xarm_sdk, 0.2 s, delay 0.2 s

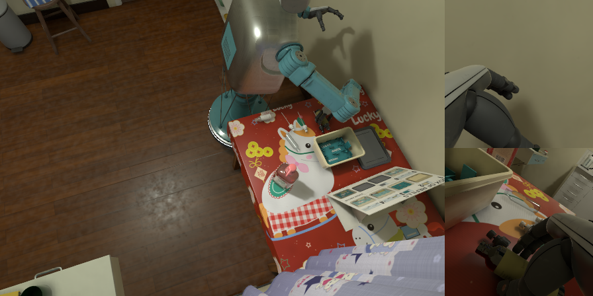R 359 -343 692, -7 -24 -97, -97 -19 12, 44, tips 15 17 125, 21 76 125, 5 76 125. L 462 100 942, 41 -90 -14, -90 -38 -22, 96, tips 15 12 123, 21 -106 124, 4 -106 125. Base. Camera -369 -939 2061, 10 36 -93, 98 -19 3
right.set_servo_cartesian([358.6, -342.8, 691.5, 172.8, -12.9, -77.3])
right.set_gripper_position(387)
right.move_thumb(15.4, 17.4, 124.6)
right.move_index(20.8, 76.4, 125.2)
right.move_middle(4.6, 75.8, 125.5)
left.set_servo_cartesian([461.6, 100.4, 942.4, -121.6, -74.7, -124.8])
left.set_gripper_position(850)
left.move_thumb(15.2, 12.0, 123.1)
left.move_index(21.2, -105.6, 124.2)
left.move_middle(4.1, -106.2, 125.3)
base.move(0.0, 0.0, 0.0)

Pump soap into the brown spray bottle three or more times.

right.set_servo_cartesian([358.6, -342.6, 691.9, 172.8, -12.9, -77.3])
right.set_gripper_position(302)
right.move_thumb(14.9, 19.7, 124.6)
right.move_index(20.8, 70.6, 125.2)
right.move_middle(3.6, 68.9, 125.4)
left.set_servo_cartesian([461.6, 100.4, 942.3, -121.6, -74.7, -124.8])
left.move_thumb(15.1, 11.9, 123.1)
base.move(-0.3, 0.1, 0.0)
